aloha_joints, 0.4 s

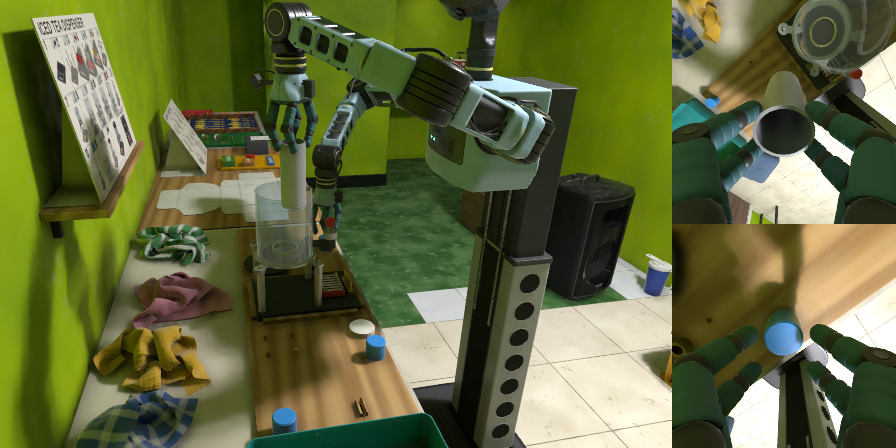R joints 81 72 -116 123 -114 63 8, 344 -281 863, 0 0 -100, -65 -76 0, 41, tips 18 -28 131, 19 29 131, -19 29 131, -19 -29 131. L joints 113 27 -89 78 -71 106 -76, 498 115 1232, -1 0 -100, -65 -76 1, 33, tips 19 24 130, 19 -25 131, -19 -24 130, -19 25 131. Torso joints 773. Base. Camera 640 1082 1484, -21 -89 -40, -97 23 2
[1.979, 0.469, -1.549, 1.365, -1.237, 1.847, -1.333, 0.30, 0.019, 0.024, 0.130, 0.019, -0.025, 0.131, -0.019, -0.024, 0.130, -0.019, 0.025, 0.131, 1.410, 1.262, -2.027, 2.149, -1.983, 1.100, 0.133, 0.37, 0.018, -0.028, 0.131, 0.019, 0.029, 0.131, -0.019, 0.029, 0.131, -0.019, -0.029, 0.131, 0.773, 0.000, 0.000, 0.000]

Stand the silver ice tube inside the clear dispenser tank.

[2.000, 0.121, -1.560, 1.044, -1.227, 1.833, -1.309, 0.17, 0.018, 0.011, 0.126, 0.019, -0.002, 0.123, -0.019, -0.002, 0.123, -0.019, 0.002, 0.123, 1.410, 1.264, -2.028, 2.151, -1.985, 1.099, 0.133, 0.37, 0.018, -0.029, 0.131, 0.019, 0.029, 0.131, -0.019, 0.029, 0.131, -0.019, -0.029, 0.131, 0.774, 0.000, 0.000, 0.000]
